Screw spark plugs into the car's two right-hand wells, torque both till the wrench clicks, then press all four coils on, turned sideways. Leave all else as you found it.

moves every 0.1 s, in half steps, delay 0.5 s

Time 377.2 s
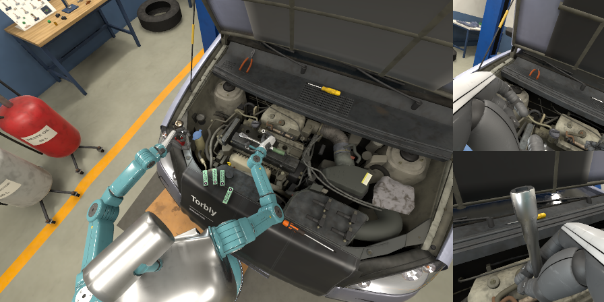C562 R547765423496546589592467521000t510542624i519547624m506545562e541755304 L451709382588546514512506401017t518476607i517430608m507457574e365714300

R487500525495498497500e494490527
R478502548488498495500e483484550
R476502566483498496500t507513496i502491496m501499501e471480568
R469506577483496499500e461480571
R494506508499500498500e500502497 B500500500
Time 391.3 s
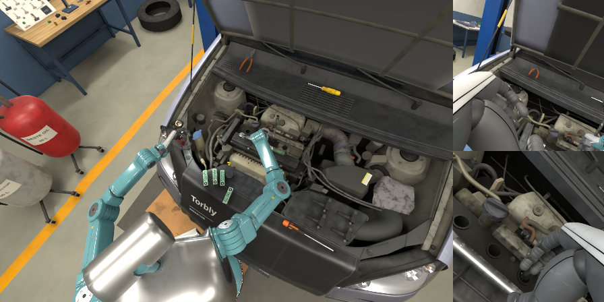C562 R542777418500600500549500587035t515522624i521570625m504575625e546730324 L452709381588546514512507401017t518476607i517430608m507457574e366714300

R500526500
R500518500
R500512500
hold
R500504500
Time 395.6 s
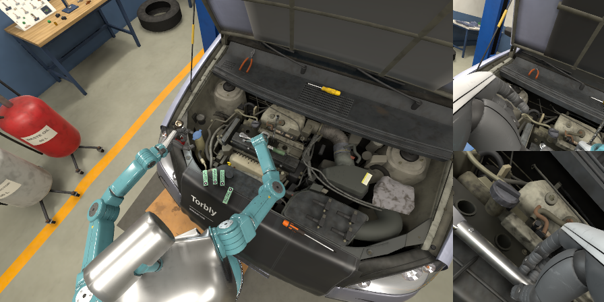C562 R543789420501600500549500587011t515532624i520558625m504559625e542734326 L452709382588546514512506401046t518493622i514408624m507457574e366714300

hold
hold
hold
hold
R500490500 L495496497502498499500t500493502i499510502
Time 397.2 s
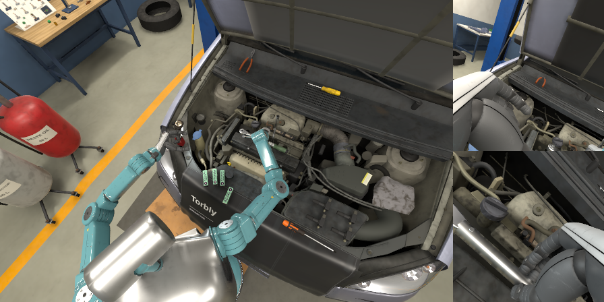C562 R543775419501600500549499587011t515532624i520558625m504559625e546730325 L444704377588541522521508403043t515496625i515419626m507457574e358717297

R423422482548502522500 L465476478503490495500t500497500i500499500m499500500
R418424482551502525500 L466476479502490493500t500496500i500501500e477504486
R415428482551502525500 L466478479502488493500t500503501i499492502m500500501e477502486
R413430483552502523500 L466476479505488493500
R415430484554502525500 L466476476505490493500
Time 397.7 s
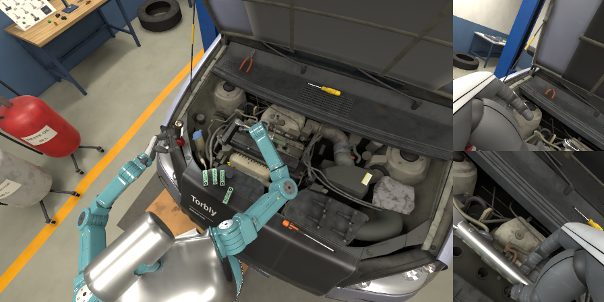C562 R536748415496599511550492586011t515532624i520558625m504559625e553721322 L435698372588535533532508406025t515483625i515428625m507457574e351720293

R415432484554502525500 L466478479502490493500
R415432484551502525500 L466478479502488493500
R413436483545502524500e440568529 L467478478503488495500
R411442477534500524500e434556534 L465476478503490495500
R407450470523496523500e429546538 L465476478502490493500
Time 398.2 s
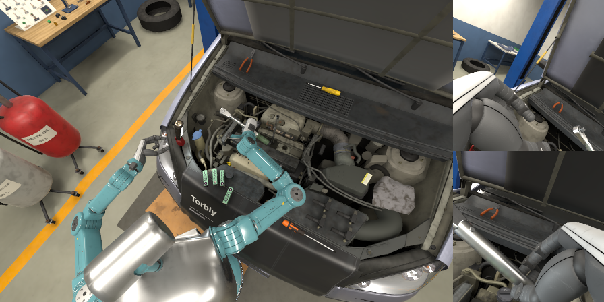C562 R514729412478581554556465575011t515532624i520558625m504559625e558720315 L426692367586529543542509410020t515478624i515429626m506457574e346721289

R405456464513492524500e425536539 L465476478502488493500
R403460462505490524500e421528540 L467478478503488495500
R403460460503488524500e415522540 L467476478503490495500
R402462458501488526500e410518537 L466478479503490495500
R401462459501488526500e407512534 L466476479502488493500
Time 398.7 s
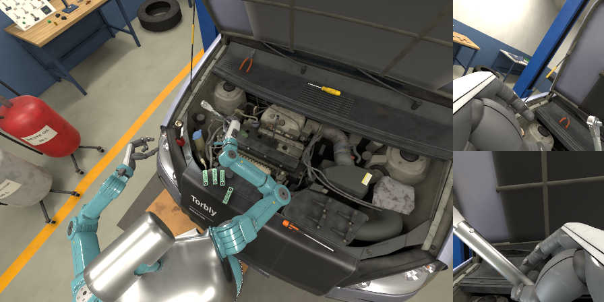C562 R490711409464545582567451556011t514532624i520558625m504558625e545737321 L417686362582523552551509414021t515479624i515428626m506457574e341722286

R402462461503488524500e403506529 L467476478502488493500
R403464460501488523500e402502525 L467476478503488495500
R402464461501490523500e401498518 L466476479503488495500
R402462461503490524500e401494512 L466476479503490495500
R402464458503488524500e405492504 L467476478503490495500
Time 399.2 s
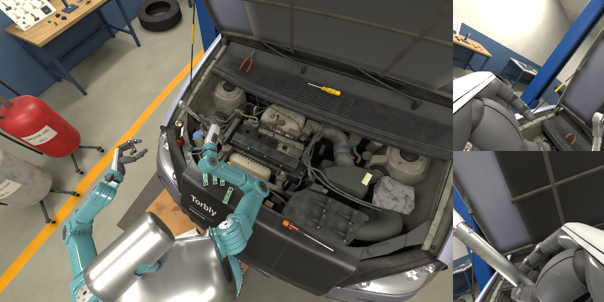C562 R464701399449531580572464559011t514532624i520558625m504558625e523745331 L407679357578517560560507420021t515479624i515428626m506457574e337722282

R405472453500488521500e411494498 L466478479502488493500
R409480447500486518500e417494490 L466476479502488493500
R412490439498486515500e425500484 L467476478503490495500
R414498432496486514500e428502478 L467476478503490495500
R416502428498486513500e431502473 L466476479503488492500
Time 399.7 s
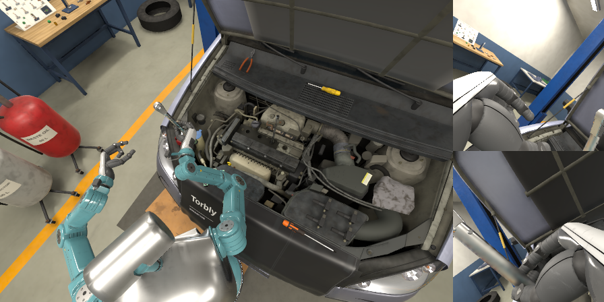C562 R438691388436517575572479566011t514532624i520558625m504559625e497745336 L398673352572512569568506427021t515479624i515428626m506457574e334720279

R416504428496486511500e437498473 L469478479502488493500
R420504429496486511500e453480488 L469478479503488495500
R426502434496486511500t507538480i499474487e467464508 L470480481503490495500
R444502451498488507500e479462516 L478484487502492496500
R462502469498492504500e486470512 L486490491
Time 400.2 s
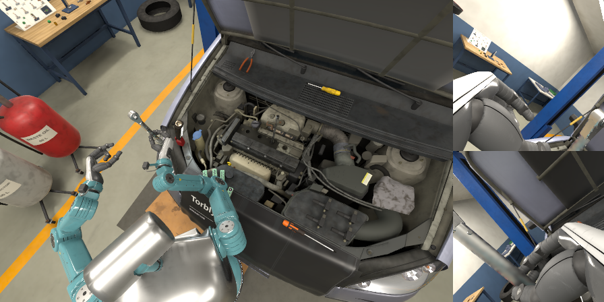C562 R414687373426506567567491574011t514532624i520558625m504559625e475744333 L389666346565506576576503435021t515479624i515428626m506457574e330718277

R483500486e492482507 L493494495502498499500
Re497492503
R502498499
hold
hold
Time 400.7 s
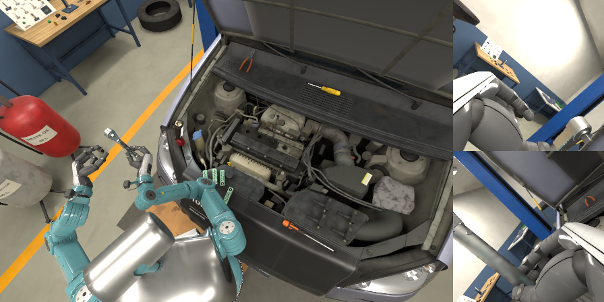C562 R393688355419500558558499581011t513532624i521558625m504559625e464739331 L381661342558501582582500442021t515479624i515428626m506457574e328715275

L502500499
hold
L503500497
hold
Rt509538481m501485493 L502498499
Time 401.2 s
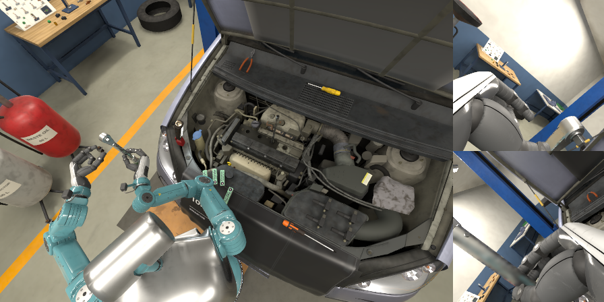C562 R391688354418500557557500582011t513532623i522557625m504559625e463737332 L380660341557500582582500443021t515479624i515428626m506457574e327715274

hold
hold
L505502503502498499500
L511504506506496498500
L519506510510494494500
L523508514512492492500e524514521
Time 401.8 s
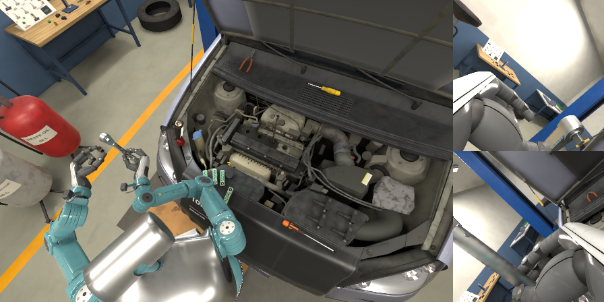C562 R391688354418500557557500582011t513532623i522557625m504559625e463737332 L380660341557500582582500443021t515479624i515428626m506457574e328715274

L524504519509494495500e523508523
L523500523506496498500e521502521
L518498524503498497500e520500520
L516498521e516498515
L512498516
